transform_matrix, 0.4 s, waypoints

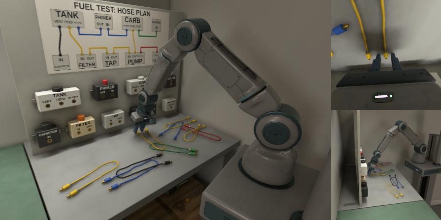R 667 -22 28, 37 -8 -92, 20 98 0, 29. Camera 2 610 509, 57 -73 -37, -78 -63 4
matrix: -0.906 0.199 0.373 0.667 0.184 0.980 -0.077 -0.022 -0.381 -0.001 -0.925 0.028; gripper: 0.029

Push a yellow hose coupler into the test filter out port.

matrix: -0.906 0.200 0.374 0.669 0.184 0.980 -0.077 -0.023 -0.382 -0.001 -0.924 0.019
